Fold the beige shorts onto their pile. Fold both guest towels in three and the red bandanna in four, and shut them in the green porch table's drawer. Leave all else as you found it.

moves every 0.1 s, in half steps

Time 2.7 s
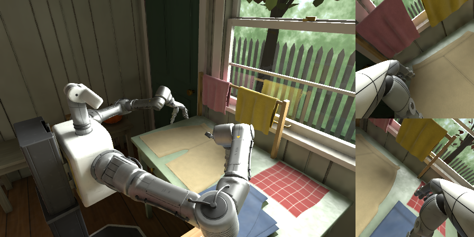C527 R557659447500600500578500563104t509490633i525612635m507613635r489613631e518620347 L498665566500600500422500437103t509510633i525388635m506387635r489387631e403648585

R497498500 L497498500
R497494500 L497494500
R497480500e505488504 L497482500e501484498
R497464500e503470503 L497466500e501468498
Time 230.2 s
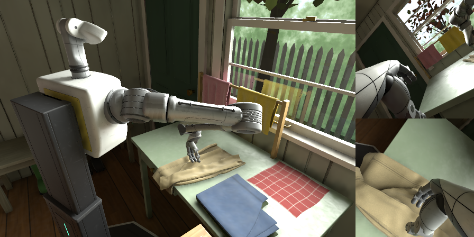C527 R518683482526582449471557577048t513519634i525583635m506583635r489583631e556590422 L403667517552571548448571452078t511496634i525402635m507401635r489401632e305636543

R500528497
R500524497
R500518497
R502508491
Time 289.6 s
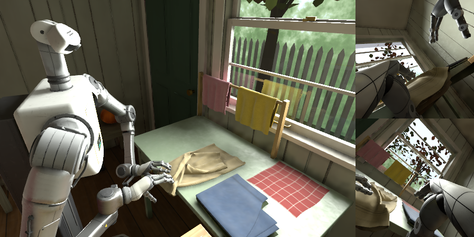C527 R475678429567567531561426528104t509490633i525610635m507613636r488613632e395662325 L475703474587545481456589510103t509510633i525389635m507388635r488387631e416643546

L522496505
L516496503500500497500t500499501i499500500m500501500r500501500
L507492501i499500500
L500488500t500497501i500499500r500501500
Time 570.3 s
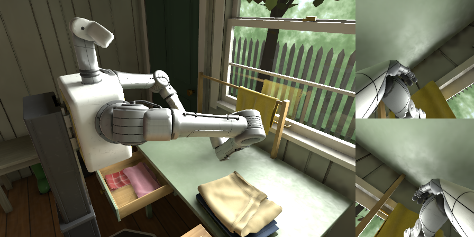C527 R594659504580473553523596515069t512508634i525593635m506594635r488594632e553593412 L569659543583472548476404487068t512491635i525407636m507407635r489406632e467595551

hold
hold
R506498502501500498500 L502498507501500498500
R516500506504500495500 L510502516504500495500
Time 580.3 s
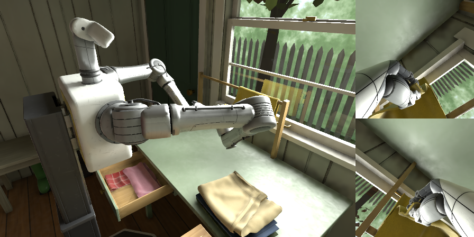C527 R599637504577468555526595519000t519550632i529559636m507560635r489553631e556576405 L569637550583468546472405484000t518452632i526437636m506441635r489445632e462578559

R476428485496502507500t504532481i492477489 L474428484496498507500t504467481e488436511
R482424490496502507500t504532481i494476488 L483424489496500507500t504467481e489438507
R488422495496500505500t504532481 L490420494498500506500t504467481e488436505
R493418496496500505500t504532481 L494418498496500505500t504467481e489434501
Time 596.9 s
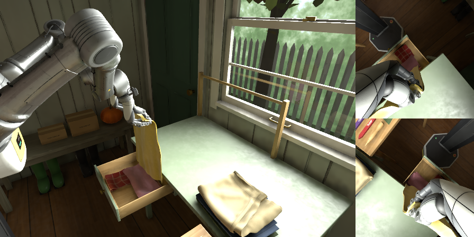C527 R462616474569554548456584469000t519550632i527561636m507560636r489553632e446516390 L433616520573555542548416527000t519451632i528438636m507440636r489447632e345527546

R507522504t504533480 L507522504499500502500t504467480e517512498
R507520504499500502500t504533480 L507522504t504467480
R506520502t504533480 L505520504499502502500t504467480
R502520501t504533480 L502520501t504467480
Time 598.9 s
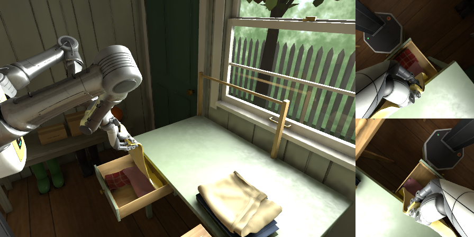C527 R444640463571549551460587472000t519550632i527561636m507560636r489553632e456537394 L415640509576549543542413524000t519451632i528438636m507440636r489447632e350547552

R474528484503500497500t504533480 L474528484503500497500t504467480
R476528482t504533480 L474528484503500497500t504467480
R473530483501500498500t504533480 L474528481t504467480e514530499
R471530481503500497500t504533480 L473530480501500498500t504467480e537488474
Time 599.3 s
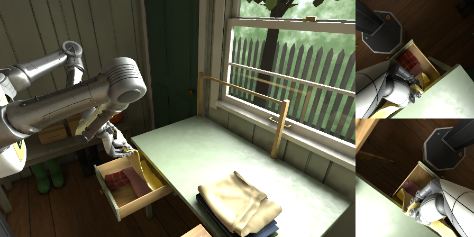C527 R438647460572547551462588473000t519550632i527561636m507560636r489553632e458545397 L409647506577547543541412523000t519451632i528438636m507440636r489447632e353553552

R470530480t504533480e505538519 L471532478t504467480e566444440
R470532477501500498500t504533480 L470530480501500498500t504467480e574436424
R471530478t504533480 L470530483501500498500t504467480e567456429
R473528483501500498500t504533480 L472528484501500498500t504467480e559480435
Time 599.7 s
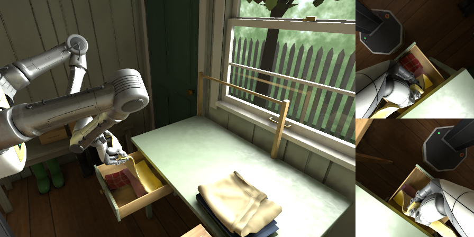C527 R433653456573545551463589474000t519550632i527561636m507560636r489553632e459554401 L404653502578545544539410522000t519451632i528438636m507440636r489447632e367543539

R477524486t504533480 L476524485t504467480e548490449
R481518489501500498500t504533480 L481518489500500500500t504467480e536496460
R487510494t504533480 L488508495t504467481e519498474
R494502498t504533480 L494502498t504467481e505498494
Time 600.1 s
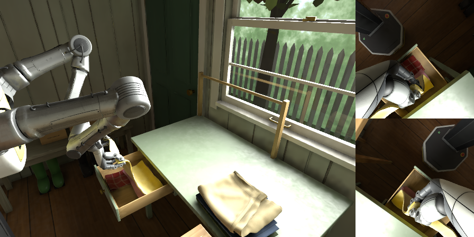C527 R430657454573544552464590475000t519550632i527561636m507560636r489553632e459560404 L401657500579544544538410521000t518451632i528438636m507440636r489447632e376542530

Rt504533480 Lt504467480
Rt504533480 Lt504467480
Rt504533480 Lt504467480
Rt504533480 Lt504467480
R498500499t504533480 Lt504467480
Rt504533480 Lt504467480
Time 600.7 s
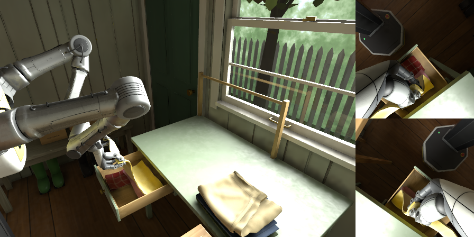C527 R430657454573544552464590475000t519550632i527561636m507560636r489553632e459560403 L400657500578544544538410522000t519451632i528438636m507440636r489447632e376542530

R498500499t504533480 Lt504467480
Rt504533480 Lt504467480
Rt504533480 Lt504467480
Rt504533480 Lt504467480
R500500500t504533480 L500498500t504467480
R509500505499500502500t504533480 L509500505500500503500t504467480e491496511
R519500511496500505500t504533480 L519502511498500506500t504467480e483492517
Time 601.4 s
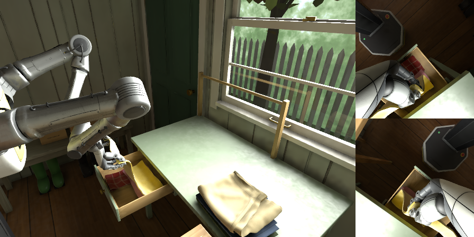C527 R430658454573544552464590475000t519550632i527561636m507560636r489553632e459560403 L401657500578544544539410522000t519451632i528438636m507440636r489447632e375542531

R527500517494498508500t504533480 L527502517495500509500t504467480e475490524
R532502521495500509500t504533480 L532502521494500508500t504467480e473494527
R533504523495500509500t504533480 L533504523495500506500t504467480e477500525
R535506521494500508500t504533480 L535506521496500507500t504467480e481506523
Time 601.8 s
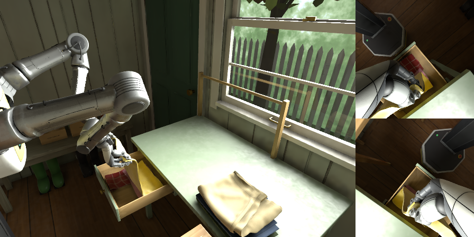C527 R437659459570551550458586471000t519550632i527561636m507560636r489553632e459555401 L408659505575551542544414525000t519451632i528438636m507440636r489447632e370541535

R533510520494500508500t504533480 L533510520495500509500t504467480e485512518
R531516518495500509500t504533480 L531516518495500509500t504467480e490516518
R530522517494500510500t504533480 L529522519495500509500t504467480e496522515
R528528516492500509500t504533480 L527528517494500510500t504467480e501526508
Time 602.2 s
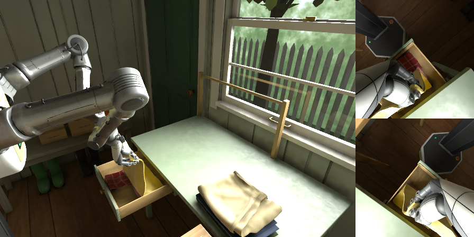C527 R445663463567558547453582467000t519550632i527561636m507560636r489553632e459553401 L415663509571558540550418528000t519451632i528438636m507440636r489447632e368544539

R527530517494500508500t504533480 L527530517494500510500t504467480e502528507
R527530517495500509500t504533480 L527530517495500509500t504467480e504530508
R527528517494500510500t504533480 L527528517495500509500t504467481e506530505
R527528517494500510500t504533480 L528528516494500510500t504467481e507530504
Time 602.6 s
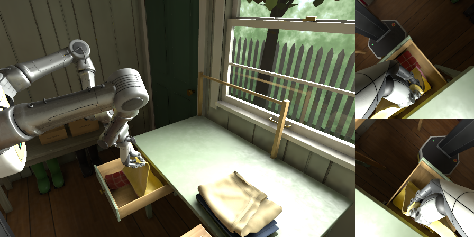C527 R451670467563564544447576463000t519550632i527561636m507560636r489553632e458554405 L422670513566565538556424532000t519451632i528438636m507440636r489447632e368550541

R527526517494500510500t504533480e497518516 L527528517494500510500t504467481e509532502
R527526517492500509500t504533480e502530507 L527526517495500509500t504467481e510534501
R528528516494500508500t504533480e500528513 L527526517495500509500t504467481e510534498
R528528516495500509500t504533480 L527526517495500509500t504467481m499515493e508534499
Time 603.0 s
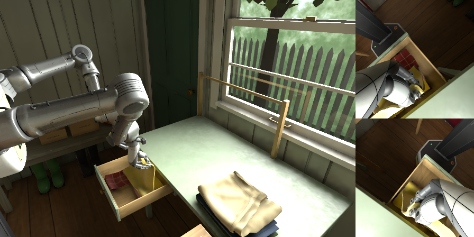C527 R457677471558571541442571459000t519550632i527561636m507560636r489553632e457559407 L428676517561571535562430535000t519450632i528438636m507440636r489447632e369557541

R527526517495500509500t504533480 L527526517495500509500t504467481e508538499
R527524517492500509500t504533480 L528526516495500509500t504467481e515532492
R524522515492500509500t504533480 L524524515495500509500t504467481
R523520514494500508500t504533480 L523520514495500509500t504467480
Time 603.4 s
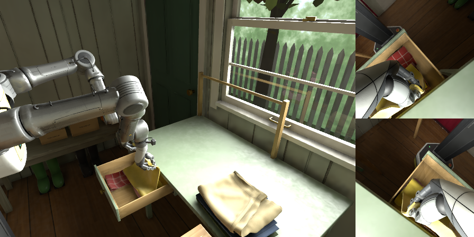C527 R463683475552577537437564456000t519550632i527561636m507560636r489553632e456562413 L434683521556577532567436538000t519450632i528438636m506440636r489447632e372563540

R519518511494500508500t504533480 L519518511495500509500t504467480
R515512507494500508500t504533480 L515512510495500509500t504467480
R506506505t504533480 L507506504498500506500t504467480
R500502500499500502500t504533480 Lt504467480
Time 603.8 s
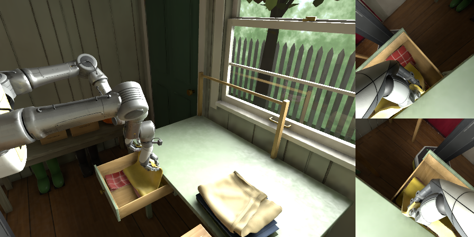C527 R467687477548581534434559453000t519550632i527561636m507560636r489553632e455567415 L437686523551581528570441540000t519450632i528438636m506440636r489447632e374567538

Rt504533480 Lt504467480
Rt504533480 Lt504467480
Rt504533480 Lt504467480
Rt504533480 Lt504467480
Rt504533480 Lt504467480
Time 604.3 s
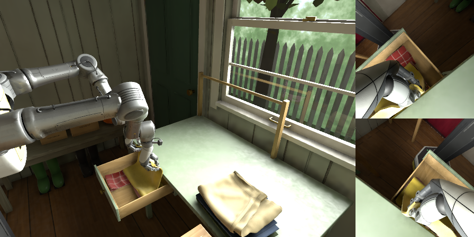C527 R467687477548581534434559453000t519550632i527561636m507560636r489553632e455567415 L437686523551581529570441540000t519450632i528438636m506440636r489447632e375567538

Rt504533480 L497498500t504467480
Rt504533480 Lt504467480
Rt504533480 Lt504467480
Rt504533480 Lt504467480
Rt504533480 Lt504467480
R495500496t504533480 L495502496t504467480
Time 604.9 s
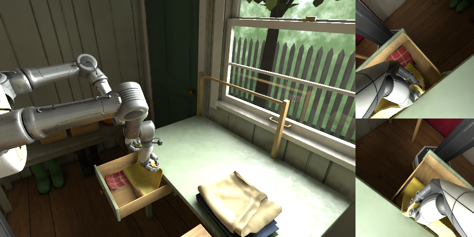C527 R467687477548581534434559453000t519550632i527561636m507560636r489553632e455567415 L437686523551581529570441540000t519450632i528438636m506440636r489447632e375567538

R489506491501500498500t504533480 L490506494501500498500t504467480
R482512487503500497500t504533480 L483512489503500497500t504467480
R479516485503500497500t504533480e496504507 L479516485t504467480
R477520484t504533480e498508506 L476518485500500497500t504467480e503510497
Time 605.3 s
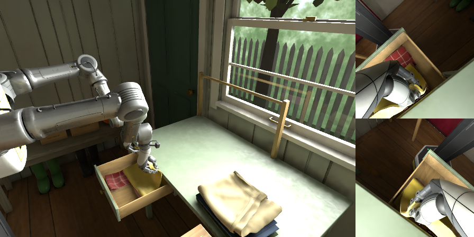C527 R464689475549580535435560454000t519550632i527561636m507560636r489553632e455567415 L435689522552580530570440539000t519450632i528438636m506440636r489447632e374569538

R477520484501500498500t504533480 L475520487501500496500t504467480
R477518484503500497500t504533480 L476518485t504467480
R477516484t504533480 L477518484501500498500t504467480
R480518483501500498500t504533480e511534481 L477516486501500498500t504467480
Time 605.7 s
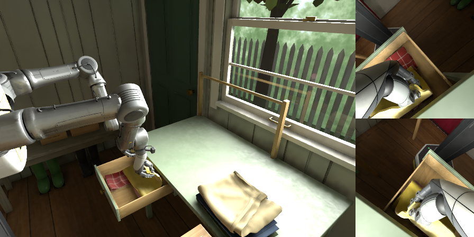C527 R459693472551578536436562455000t519550632i527561636m507560636r489553632e455569415 L430693519554578531568438539000t519450632i528438636m506440636r489447632e374570539

R479518485501500498500t504533480e511540475 L476518485501500498500t504467480
R478518482501500498500t504533480 L477518486501500498500t504467480
R479516485503500497500t504533480 L477516486t504467480
R479516485t504533480 L476516488500502497500t504467480
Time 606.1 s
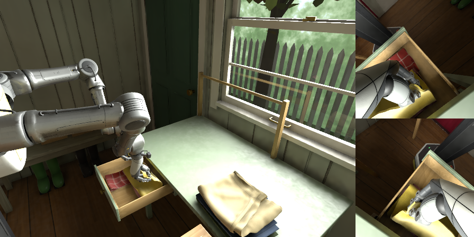C527 R455698469552577536437563455000t519550632i527561636m507560636r489553632e457576411 L425697516555578531568437538000t519450632i528438636m506440636r489447632e373574539

R479514488501500498500t504533480 L479516488501500496500t504467480
R480514486t504533480 L481516489t504467480
R480516486501498498500t504533480 L481514489501500498500t504467480
R482516487503500497500t504533480 L481514489t504467480
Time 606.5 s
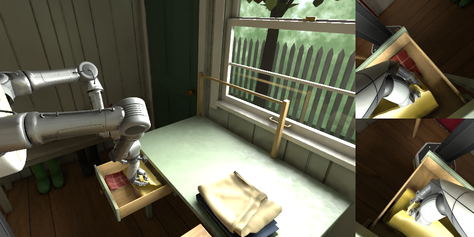C527 R451701467553576537438564456000t519550632i527561636m507560636r489553632e457579409 L422701514556576532566435538000t519450632i528438636m506440636r489447632e371578541

R483516489t504533480 L481516489501500498500t504467480
R485514487501500498500t504533480 L483514489503500497500t504467480
R483512489t504533480 L485512490t504467480
R486512491501500498500t504533480 L486512491500500497500t504467480
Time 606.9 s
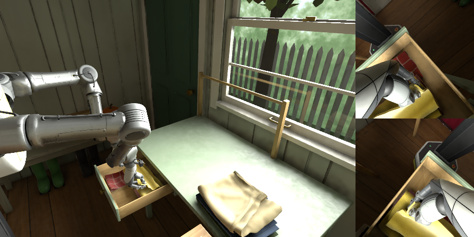C527 R448704464554575538439566456000t519550632i527561636m507560636r489553632e458584408 L418704512557575533566434537000t519450632i528438636m506440636r489447632e370582542

R488510493t504533480 L488510493500500497500t504467480
R491506492501500498500t504533480 L491506495t504467480
Rt504533480 Lt504467480
Rt504533480 L497498497t504467480
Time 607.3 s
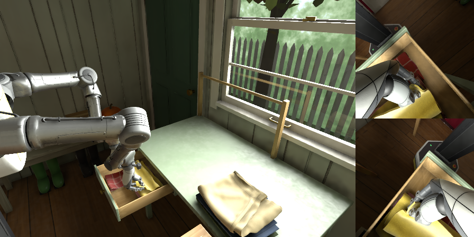C527 R447706463555575538439567457000t519550632i527561636m507560636r489553632e458586407 L417706511558575533565433537000t519450632i528438636m506440636r489447632e369585543

Rt504533480 Lt504467480
Rt504533480 Lt504467480
R500498500t504533480 Lt504467480
R502498501t504533480 L502498501t504467480
R506496502t504533480 L505498504t504467480
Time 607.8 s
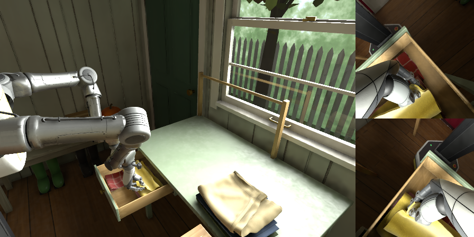C527 R447706464555574538439567457000t519550632i527561636m507560636r489553632e458586407 L417706511558575533565433537000t519450632i528438636m506440636r489447632e369585543

R509496505t504533480 L509496505t504467480
R510496506t504533480 L510496506t504467480
R509496505t504533480 L509496505t504467480
R506496505t504532481 L506496505t504467481i492526488
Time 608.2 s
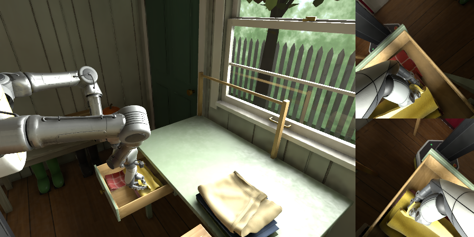C527 R450706465555574538439567457000t519550632i527561636m507560636r489553632e458585408 L419706513558575533565433537000t519450632i528438636m506440636r489447632e370584542

R503496503t502523488i495481492m499490495r500502500 L503494503t502477487i493520491m500511494r500498500
Rt500506497i497490496m499495497r500505500 Lt500493497i495511496m500505497r500495500
R497496497t498490502i498501499m499503499r500508500 Lt498510502i498501499m500498499r500492500
R497496497t498492502i498498499m500500499r500505500 L498496499t498509502i500504498m500500499r500494500
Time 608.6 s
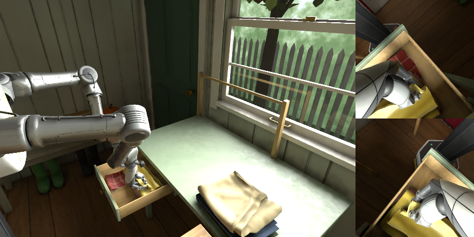C527 R450705465555574538439567457000t518545633i526562636m506561635r489559632e457584408 L420705513558575533565433537001t518456633i525437636m506439635r489441632e370583542

R498496499499500502500t498488502i498500499m500503500r500506500 Lt498512502i499501498m501496499r500494500
Rr500503500 L498496499500500503500t499506501i500500499m501498500r500497500
R498496499t499494500i500506500m500505500r500506500 Lt499505500i500495500m500495500r500495500
R495496496t500499500i500502500m500502500r500502500 L497496497t500501500i500497501m500498501r500497500
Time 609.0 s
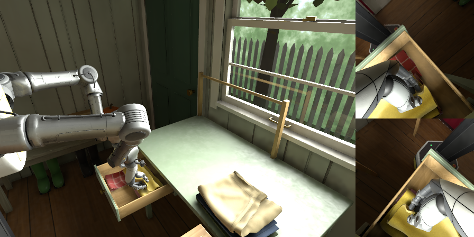C527 R450705465554575538439566456013t516535634i525564635m506564635r489565632e457584408 L420705513557575533566434537012t516464634i525436635m507436635r489435632e370582541

R492496494500500503500t500498500i500504500m500504500r500504500 L490496494499500502500t499503500i500494501m500495501r500495500
R486498491t500499500m500502500r500502500 L485496490t500501500i500498500m500498500r500498500
R482498487499500502500t499496500i500505500m500505500r500505500 L481498489499500502500t499504500i500496500m500496500r500496500
R477498484497500503500t500498500i500502500m500501500r500501500 L477498486497500503500t500501500i500499500m500499500r500499500
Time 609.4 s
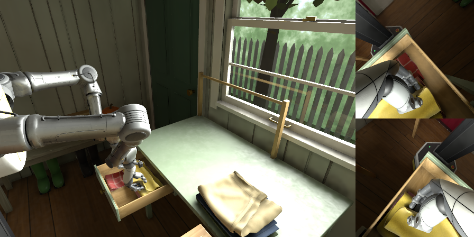C527 R447705463553576537438565456019t516533634i524568635m506569635r489569632e458584407 L417704511556576532567436538019t516467634i525432635m507431635r489431632e370582542

R474496484t499496500i500504500m500504500r500504500 L474498484t499504500i500497500m500497500r500497500
R473496483499500502500t500498500i500502500m500501500r500501500 L473496483500500503500t500501500i500499500m500499500r500499500
R473498483497500503500t499496500i500504500m500505500r500505500 L473496483t499504500i500496500m500496500r500496500
R476498485t500499500i500501500m500502500r500502500 L477498484499500502500t500501500i500499500m500499500r500499500
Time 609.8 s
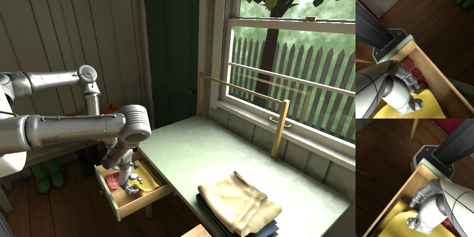C527 R441704460551578536436563455026t515529634i524572635m506572635r489573632e458584406 L411704508555578531568437538025t515470634i525429635m507429635r489428632e369582543

R479498488499500502500t499496500i500504500m500504500r500504500 L480498486497500503500t499504500i500496500m500496500r500496500
R483498489499500502500m500503500r500503500 L484498492t499504500i500496500m500496500r500496500
L490498494
hold
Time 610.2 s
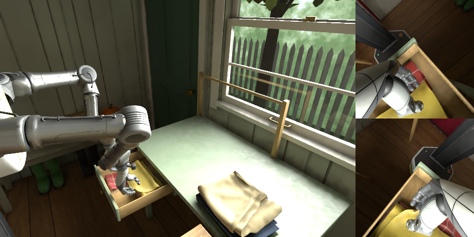C527 R439704458550579536436562455033t515526634i525575635m506575635r488576632e458584406 L409704506554579531568438539033t515474634i525425635m507425636r489424632e368583544

Rt500499500
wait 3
R493498496499500502500m500499500r500499500 L495496496
R488496493t500501500i500499500 L491494495
R485494490t500504499r500496500 L490490494t500502500i500498500m500498500r500498500
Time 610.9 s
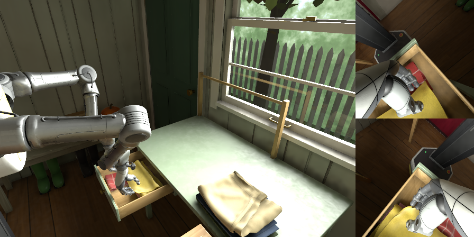C527 R438704458550579535435561454033t515526634i525575635m506575635r489575632e458584406 L408704505554579531568438539033t514474634i525425635m507424636r489424632e368583544

R483496489t500502500m500499500r500499500 L488488493t500501500i500499500m500499500r500499500
R483496489499500502500t500503500r500497500 L488488493t500503500i500497500m500497500r500497500
R483492489t500506499i500497500m500498500r500496500 L488486493t500501500i500499500m500499500r500499500
R483482489t500499500i500501500m500501500r500499500 L490474497t500503500i500497500m500497500r500497500
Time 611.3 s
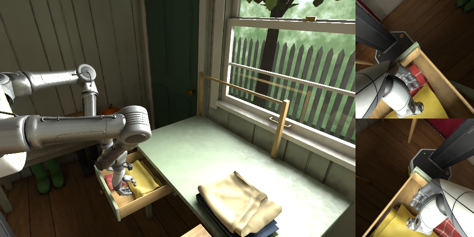C527 R434703456549580535435560454027t515530634i524574635m506574635r489572632e459584405 L406701504554579531568438539038t514476634i525422635m507422636r489421632e367581545

R482472490t500504499i500497500m500498500 L490460502503500497500t500501500i500499500m500499500r500500499
R481462492501502498500t500499501i500499500m500499500r500501500 L489448507t500503500i500497500m500497500r500497500
R481456492t500502500m500499500r500499500 L488442508501500496500t500501500i500499500m499500500r500499500
R481454492t501511497i500494498m500497499 L488440508502500494500t500503500i500497500m500497500r500497500
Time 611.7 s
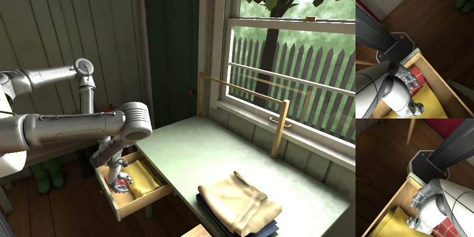C527 R431696454550579535435561455025t515531634i524572635m506573635r489572632e460579403 L404691505556577531567436538043t514478634i525419635m507419636r489419632e363573548

R482454493t500501500i500497500m500497500r500498500 L488442508t500501500i500499500m500499500r500499500
R485462493501502498500t499500500i500500501m500499500 L491450508503500497500t499503500i500497500m500497500r500497500
R488470495t500506499i500497500m500498500 L493460505503500497500
R493484496t500498501i500499500m500499500 L496478502503500497500
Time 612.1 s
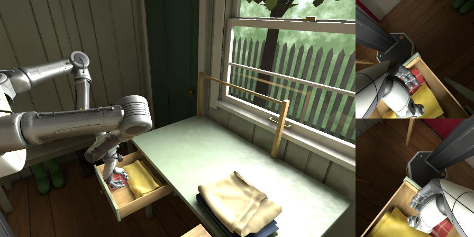C527 R428688453551579535435562456019t516535633i525569635m506570635r489570632e460574402 L402681507558575532565434537047t513481634i525417636m506417636r489417631e359565551

Rt500503500i500496499m500498500
R500498500t499494502i500502501m500500501
Rt499496501
R500500500t499495500i500503500m500501500 L500500497t500499500i500502500m500502500r500502500
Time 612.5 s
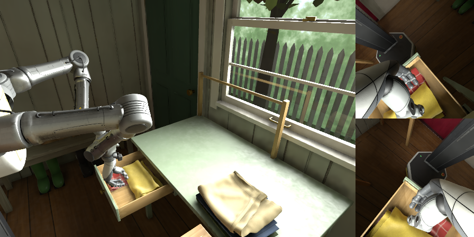C527 R428687453551579535435562456018t516534634i525568636m506569636r489570632e460573403 L402679507559574533565433536049t513482634i525416635m506416636r489416631e359565551

R509504508 L510508498
R519510518t500499500i500501500 L523518498499500502500t501497500
R529516527501500498500t500498500i500501500m500501500r500502500 L535526498r500502500
R537520534t500498500i500502500m500502500 L543532499500498503500t501492498i500504499m500502499r500504500
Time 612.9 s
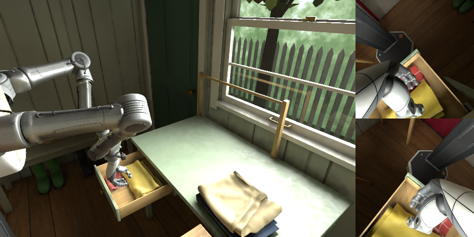C527 R431688456551579535435562456022t515532634i525570635m506570635r489570632e460574404 L405682507558575532565434537045t514480634i525418636m506418636r489418631e362567548

R540522539501500498500r500502500 L547536497t500498500i500502500m500502500r500501500
R542522540503500497500t500498500i500502500m500502500r500502500 L548538496499500502500t500497500i500504500m500505500r500503500
R540524539 L547540497t500502500i500501500m500501500r500503500
R539524538t500498500i500502500m500502500r500502500 L545540499499498502500t501491498i500505499m500502499r500505500
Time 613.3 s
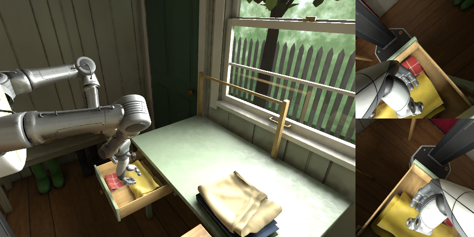C527 R441695466552578536436563456027t515529634i525572635m506572635r488573632e458576409 L417692507556576533566435538037t514476634i525422635m506422635r489422631e370573542

R533522533501500498500 L540536499t500500501i500501500m500502500r500501500
R528522526503500497500 L531534500t500498501i500503501m500504501r500502500
R517524514 L520530501t500491498i499506499m500503499
R509524505 L509526502t500499500i500501500m500501500
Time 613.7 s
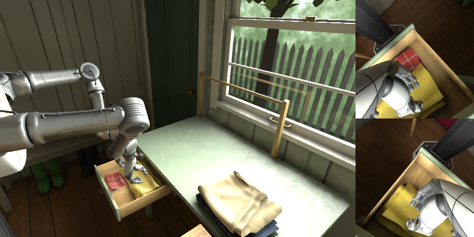C527 R447700472553577536437564457029t515528634i525573635m506574635r488574632e456580413 L425700508555577533566436539028t515470634i524426635m506425635r489425631e375579538

R503522503 L503524503t500498500i500501500m500501500
R503524503 L503524503t499505501i501498501
R502524501 L503522503
R504522501 L503522503
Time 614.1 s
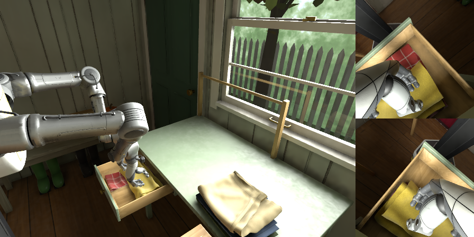C527 R449706472553577536437564457029t515528634i525573635m506574635r488574632e455585414 L426705509556576533566435538029t515472634i525426635m506426635r489425631e375584537

R503518500 L500518500
R501514498 L500512500
R498506499 L500506500
hold
